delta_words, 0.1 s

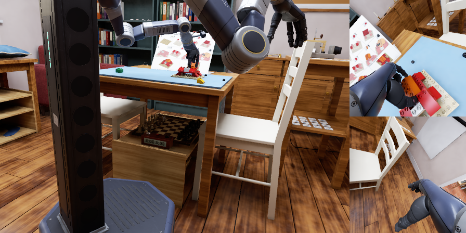R 359 -18 844, 0 100 0, 91 0 42, 96, tips 15 -12 123, 21 106 124, 4 106 125, -13 107 122, -28 104 102. L 109 125 1374, -2 100 -3, -53 -3 -85, 39, tips 15 -10 124, 15 -83 125, 6 -45 63, -10 -43 56, -22 -42 51. Base. Camera 912, 2 30 96, 100 -5 0

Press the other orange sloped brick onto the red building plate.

R right 0 L down 2 close 16t503454487i505545487m500500500r500500500l500500500 B500500500
